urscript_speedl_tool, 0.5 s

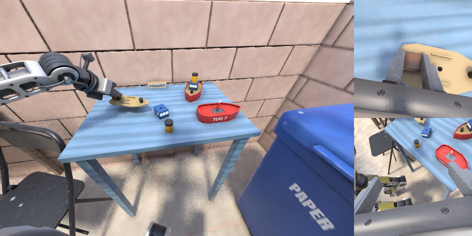R 303 -29 180, -75 60 27, 37 5 93, 110. L -263 241 455, 16 70 69, 97 1 -23, 27. Base. Head 15 39. Camera 316, 0 63 78, 100 0 0

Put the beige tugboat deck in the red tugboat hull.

speedl(in_tool([0.000, 0.000, 0.000, 0.00, 0.00, 0.00]), a=5) # right
rq_move(0) # right
speedl(in_tool([0.051, 0.216, -0.032, 0.19, 0.05, -0.11]), a=5) # left
rq_move(216) # left
set_base([0.000, 0.000, 0.000])
set_head([0.00, 0.00])
